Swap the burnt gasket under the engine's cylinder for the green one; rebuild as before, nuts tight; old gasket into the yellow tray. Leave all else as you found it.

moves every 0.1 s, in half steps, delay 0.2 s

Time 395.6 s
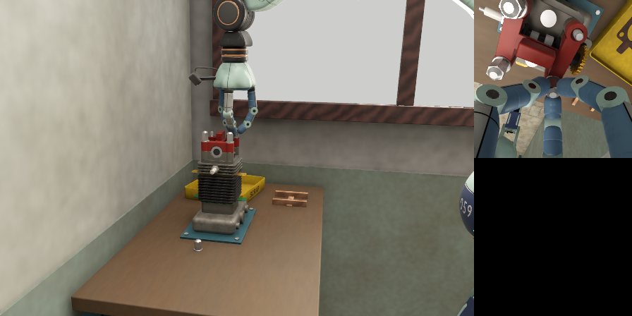C515 R498545497500600500549500587008t500488646i510507646m490506646e570443469

R497500500501610501500
R499502499501612501500
R497502500501604501500
R497500500500566500500t499511494m517489489
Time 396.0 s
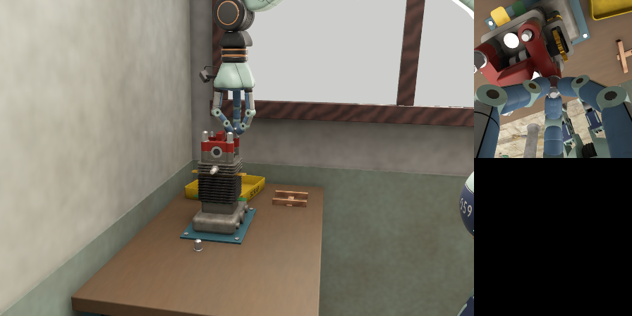C515 R498545497500600500598500521008t500488646i510507646m490506646e570443469

Rt499511494m516490489
hold
hold
Rt500506497i492495495m509495495
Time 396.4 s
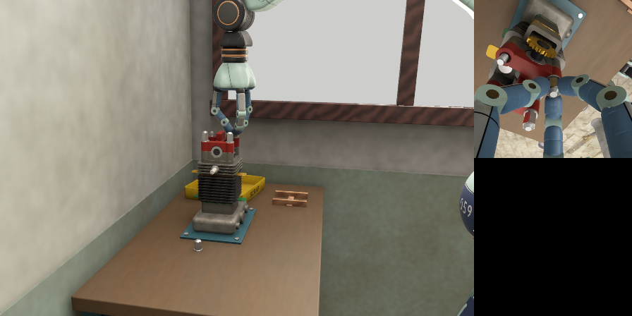C515 R497545497500600500598500482009t500488646i511507647m490506646e570443469

Rt500501500i499500500m500500501
Rt500498500i502501500m498501500
Rt500496500i503502500m496502500
R499502499m497501499
hold
Ri501500500
hold
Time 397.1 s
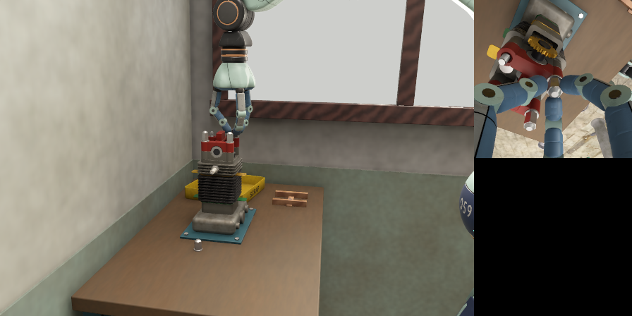C515 R497545497500600500598500482016t500484646i514510647m487508646e570444469

R500498500500494500500
R500496500500480500500t500499500i501500500m499501500
R500492500500450500500
R500490500500416500500m498500501
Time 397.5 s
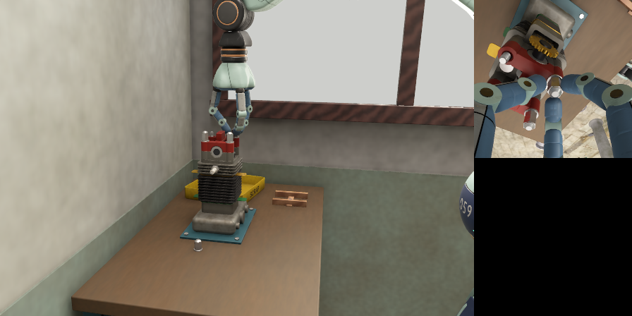C515 R497545497500600500599500489017t500484646i514509647m486509646e570443469

R500490500500396500500t500499501
R500496497499386499500
R500500500499386499500
R500502500499388499500
